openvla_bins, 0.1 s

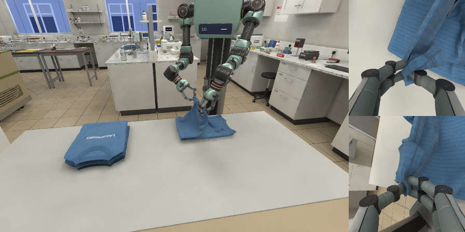R 131 -120 1141, 68 74 1, -73 67 7, 0, tips 0 -9 143, 12 8 145, -12 7 144. L 163 -18 949, -34 83 44, 83 4 55, 0, tips 0 8 143, 12 -8 145, -12 -10 145. Base. Camera 1412, -1 -88 -48

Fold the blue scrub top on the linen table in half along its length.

128 130 129 128 128 128 0 128 128 128 128 128 128 128 128 128 128 130 130 128 128 128 0 128 128 128 128 128 128 128 128 128 128 128 128
